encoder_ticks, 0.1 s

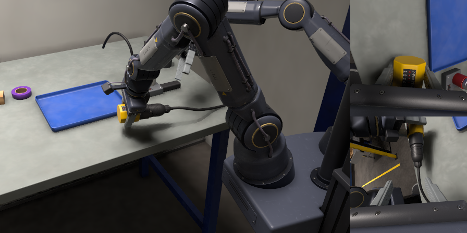R joints -37 72 5 40 27 91 139, 407 260 163, -60 45 -66, 75 3 -66, 66. L joints 89 10 55 122 -44 21 86, 369 453 66, 40 15 -90, 92 -3 40, 55. Torso joints 462. Camera -620 667 732, 78 -29 -55, -33 -94 4
1632,2865,2109,2506,2354,3082,3634,66,3066,2156,2670,3436,1546,2281,3021,55,462

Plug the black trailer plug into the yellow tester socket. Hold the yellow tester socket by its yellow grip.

1650,2811,2108,2532,2352,3117,3635,66,2998,2230,2642,3334,1515,2453,3011,45,462
